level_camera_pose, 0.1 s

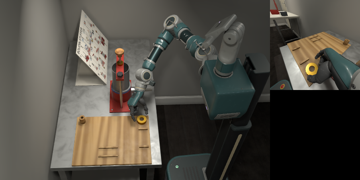R 28 1373 1035, 31 84 -45, -81 -1 -58, 44, tips 15 7 124, 15 87 125, 6 44 74, -10 41 66, -21 39 60. Base. Camera 1428, 0 75 67, 100 0 0
R507843509531584455419499442044t500500500i500500500m500500500r500500500l500500500 B500500500

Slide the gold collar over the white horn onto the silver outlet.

R507844509531584455419498442044m500500499l499500500
